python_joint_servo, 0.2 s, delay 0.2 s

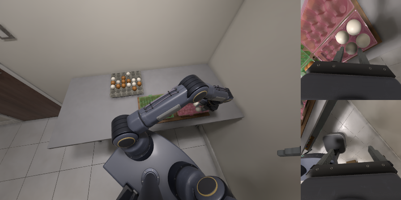R joints 19 -5 0 100 -19 79 -17, 326 -398 1155, 0 0 -100, 0 -100 0, 110. L joints -35 79 -9 53 -21 68 42, 547 -73 870, 1 23 -97, -2 -97 -23, 44. Torso joints 569. Base. Head 35 58. Camera 29 37 1568, 43 30 -85, 57 -82 0
right.servo_j([0.337, -0.091, -0.005, 1.743, -0.335, 1.379, -0.297])
right.gripper.move(0.110)
left.servo_j([-0.612, 1.379, -0.152, 0.920, -0.364, 1.185, 0.735])
left.gripper.move(0.044)
torso.move(0.569)
base.move(0.000, 0.000, 0.000)
head.move(0.611, 1.013)

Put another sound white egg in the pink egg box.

right.servo_j([0.337, -0.091, -0.005, 1.743, -0.335, 1.379, -0.295])
left.servo_j([-0.585, 1.169, -0.174, 1.157, -0.361, 1.129, 0.738])
head.move(0.610, 1.013)
